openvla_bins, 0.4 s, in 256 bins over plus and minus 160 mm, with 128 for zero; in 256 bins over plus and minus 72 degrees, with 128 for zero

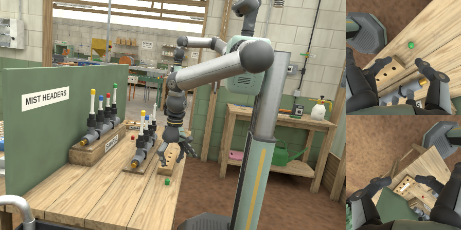R 14 -206 1797, -12 97 22, 69 25 -68, 47, tips 0 -33 129, 23 103 129, 0 31 130, -23 103 129. L -6 180 984, -8 96 25, -80 8 -59, 51, tips 0 36 145, 23 -102 129, 0 -33 146, -23 -101 131. Base. Camera 483, 12 -97 -22

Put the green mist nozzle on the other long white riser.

128 128 128 128 128 128 95 128 128 128 128 128 128 128 128 128 128 128 128 121 154 114 129 127 127 105 128 128 128 128 128 128 128 128 128 128 128 128 128 128 128
